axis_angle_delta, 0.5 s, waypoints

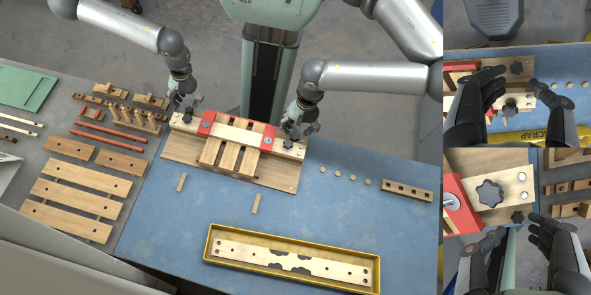R 303 -210 85, -1 0 -100, -10 -99 0, 39, tips 0 -29 145, 23 28 146, 0 27 147, -23 27 146. L 306 180 86, 1 1 -100, 14 99 1, 40, tips 0 30 145, 23 -27 146, 0 -28 147, -23 -28 146. Base. Camera 898 126 1064, -42 -15 -90, -29 96 -3

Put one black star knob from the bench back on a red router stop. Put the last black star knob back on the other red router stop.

right position: -0.2 -0.1 -6.0; rotation: 0.06 -0.06 1.00 5.8; gripper: 3.8; thumb: 0.0 0.0 0.0; index: 0.0 0.0 0.0; middle: 0.0 0.0 0.0; ring: 0.0 0.0 0.0
left position: -0.1 -0.1 -6.1; rotation: -0.04 -0.02 1.00 7.5; gripper: 3.9; thumb: 0.0 0.0 0.0; index: 0.0 -0.1 0.0; middle: 0.0 0.0 0.0; ring: 0.0 0.0 0.0
base: 0.0 0.0 0.0
